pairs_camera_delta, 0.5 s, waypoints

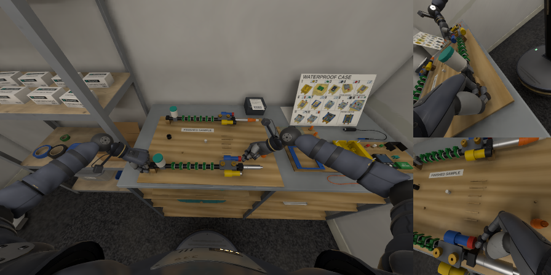R 170 100 652, -72 68 14, 3 -18 98, 0, tips 7 44 120, 19 33 118, 7 44 68, -10 41 60, -21 40 55. L -296 155 672, 2 64 77, -100 0 3, 0, tips 35 -65 102, 21 -42 64, 5 -41 64, -10 -37 59, -22 -37 55. Base. Head 2 50. Camera 631, 0 -64 -77

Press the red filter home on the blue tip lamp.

R: position x=-8 y=-3 z=+1 rotation rx=+0.0 ry=-0.1 rz=+0.2 thumb thumb_x=+1 thumb_y=-2 thumb_z=+1 index index_x=+5 index_y=+17 index_z=+8 middle middle_x=+0 middle_y=+0 middle_z=+0 ring ring_x=+0 ring_y=+0 ring_z=+0 little little_x=+0 little_y=+0 little_z=+0 | L: position x=+6 y=+1 z=+0 rotation rx=-0.2 ry=-0.5 rz=+1.2 thumb thumb_x=+0 thumb_y=-1 thumb_z=+0 index index_x=+0 index_y=+0 index_z=+0 middle middle_x=+0 middle_y=-3 middle_z=+5 ring ring_x=+0 ring_y=+0 ring_z=+0 little little_x=+1 little_y=+0 little_z=+0 | head pan=+0.1 tilt=+0.0
